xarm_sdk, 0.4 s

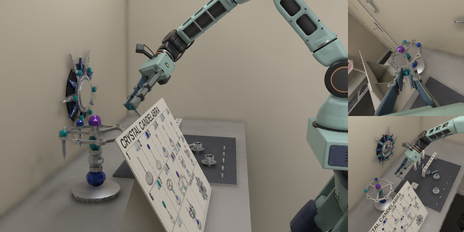R 636 87 1039, 31 74 -59, 77 -56 -30, 18. Base. Camera 338 1184 1268, 15 -96 -23, -99 -16 2
arm.set_servo_cartesian([635.6, 86.7, 1039.3, -153.5, -48.5, 33.4])
arm.set_gripper_position(111)
base.move(0.0, 0.0, 0.0)

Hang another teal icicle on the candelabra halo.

arm.set_servo_cartesian([670.8, 101.7, 1052.1, -152.4, -65.1, 38.3])
arm.set_gripper_position(80)
base.move(0.0, 0.1, 0.0)
